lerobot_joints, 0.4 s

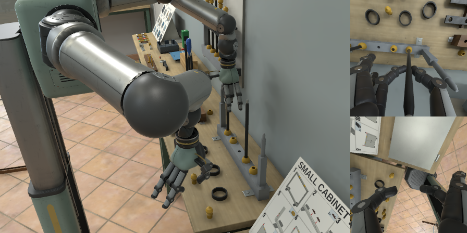R joints 81 69 -107 136 -73 -21 -48, 316 -296 999, 0 0 -100, -93 -37 0, 44, tips 0 -32 129, 23 96 135, 0 30 131, -23 102 129. L joints 93 26 -118 78 -63 8 54, 594 189 994, 0 -1 -100, 0 100 -1, 4, tips 0 12 144, 23 -77 145, 0 -10 146, -23 -77 145. Torso joints 910. Base. Camera 178 -1009 1618, 14 87 -48, 98 -20 -8
{"right_j1.pos": 80.8, "right_j2.pos": 69.2, "right_j3.pos": -107.5, "right_j4.pos": 135.7, "right_j5.pos": -73.3, "right_j6.pos": -20.7, "right_j7.pos": -47.9, "right_grip.pos": 35, "right_thumb_x.pos": 0.0, "right_thumb_y.pos": -31.8, "right_thumb_z.pos": 129.0, "right_index_x.pos": 23.0, "right_index_y.pos": 96.3, "right_index_z.pos": 134.6, "right_middle_x.pos": 0.0, "right_middle_y.pos": 29.5, "right_middle_z.pos": 130.9, "right_ring_x.pos": -23.0, "right_ring_y.pos": 102.2, "right_ring_z.pos": 129.3, "left_j1.pos": 92.8, "left_j2.pos": 25.7, "left_j3.pos": -118.5, "left_j4.pos": 78.5, "left_j5.pos": -63.2, "left_j6.pos": 8.0, "left_j7.pos": 54.2, "left_grip.pos": 3, "left_thumb_x.pos": 0.0, "left_thumb_y.pos": 12.4, "left_thumb_z.pos": 144.1, "left_index_x.pos": 23.0, "left_index_y.pos": -77.5, "left_index_z.pos": 145.0, "left_middle_x.pos": 0.0, "left_middle_y.pos": -9.7, "left_middle_z.pos": 146.0, "left_ring_x.pos": -23.0, "left_ring_y.pos": -77.4, "left_ring_z.pos": 145.0, "t1.pos": 910.2, "forward.pos": 0.0, "left.pos": 0.0, "turn_left.pos": 0.0}

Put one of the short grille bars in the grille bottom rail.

{"right_j1.pos": 80.8, "right_j2.pos": 69.2, "right_j3.pos": -107.5, "right_j4.pos": 135.7, "right_j5.pos": -73.3, "right_j6.pos": -20.7, "right_j7.pos": -47.9, "right_grip.pos": 35, "right_thumb_x.pos": 0.0, "right_thumb_y.pos": -32.0, "right_thumb_z.pos": 129.5, "right_index_x.pos": 23.0, "right_index_y.pos": 100.3, "right_index_z.pos": 130.7, "right_middle_x.pos": 0.0, "right_middle_y.pos": 30.1, "right_middle_z.pos": 130.7, "right_ring_x.pos": -23.0, "right_ring_y.pos": 101.8, "right_ring_z.pos": 129.9, "left_j1.pos": 91.1, "left_j2.pos": 25.2, "left_j3.pos": -118.8, "left_j4.pos": 77.2, "left_j5.pos": -62.0, "left_j6.pos": 7.3, "left_j7.pos": 53.6, "left_grip.pos": 0, "left_thumb_x.pos": 0.0, "left_thumb_y.pos": -16.5, "left_thumb_z.pos": 126.2, "left_index_x.pos": 23.0, "left_index_y.pos": -77.1, "left_index_z.pos": 145.2, "left_middle_x.pos": 0.0, "left_middle_y.pos": 32.2, "left_middle_z.pos": 115.0, "left_ring_x.pos": -23.0, "left_ring_y.pos": -77.2, "left_ring_z.pos": 144.9, "t1.pos": 910.2, "forward.pos": 0.1, "left.pos": -0.1, "turn_left.pos": 0.0}
